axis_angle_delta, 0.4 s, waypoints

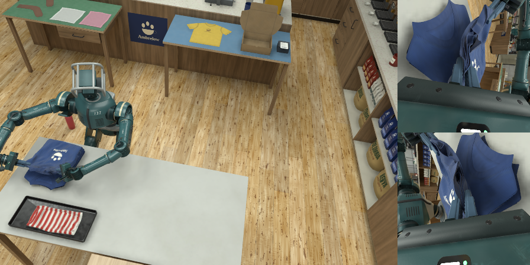R 506 -281 916, -25 83 -50, 56 -30 -78, 7. L 507 -75 918, -25 -83 -49, -56 -29 78, 7. Base. Camera 1459 888 2618, -66 -6 -75, -18 98 7

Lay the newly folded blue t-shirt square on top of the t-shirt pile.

right position: 1.0 0.1 -1.7; rotation: -0.12 0.96 -0.25 7.2; gripper: 0.0
left position: 1.1 0.0 -1.7; rotation: 0.15 0.96 0.25 7.2; gripper: 0.0
base: 0.0 0.0 0.0
